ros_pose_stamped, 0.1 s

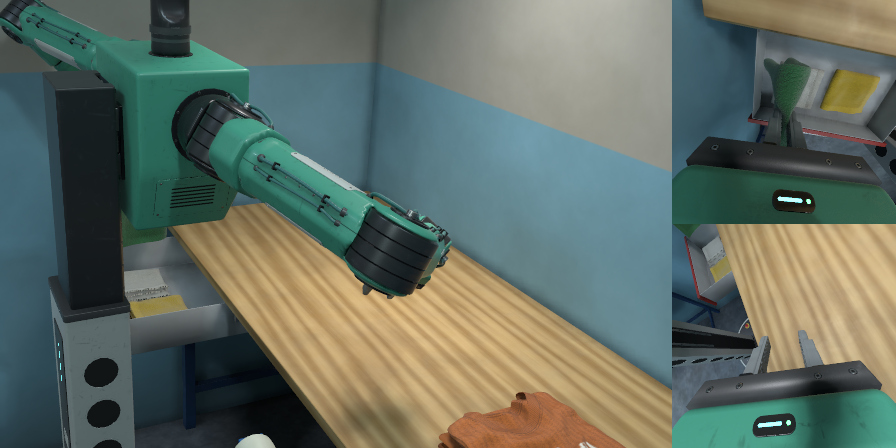R 394 -254 1007, -1 64 -77, 94 -26 -22, 42. L 134 597 949, 0 6 -100, -1 -100 -6, 9. Base. Camera -367 -1408 1696, 46 81 -37, 88 -47 6
right_pose: {position: {x: 0.3943, y: -0.2540, z: 1.0066}, orientation: {x: -0.771, y: -0.540, z: -0.191, w: 0.280}}
right_gripper: {position: 0.0420}
left_pose: {position: {x: 0.1344, y: 0.5970, z: 0.9491}, orientation: {x: -1.000, y: 0.007, z: 0.000, w: 0.031}}
left_gripper: {position: 0.0087}
base: {forward: 0.0000, left: 0.0000, turn_left: 0.000}

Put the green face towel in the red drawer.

right_pose: {position: {x: 0.3946, y: -0.2539, z: 1.0066}, orientation: {x: -0.771, y: -0.539, z: -0.192, w: 0.280}}
left_pose: {position: {x: 0.1282, y: 0.6098, z: 0.9316}, orientation: {x: -0.999, y: 0.007, z: 0.001, w: 0.044}}
left_gripper: {position: 0.0045}
base: {forward: -0.0001, left: 0.0000, turn_left: 0.000}
